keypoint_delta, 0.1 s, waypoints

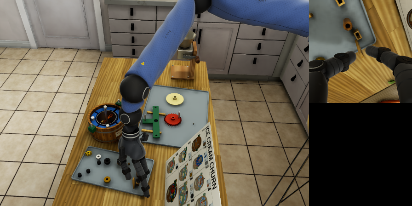R -72 874 550, 0 95 -30, 73 -21 -66, 52, tips 0 -20 177, 15 19 178, -15 90 178. Base. Camera 947, 1 67 74, 100 -1 0

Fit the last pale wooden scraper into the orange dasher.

R500500500511497490489503510t500510499i500489499m500500500 B500500500
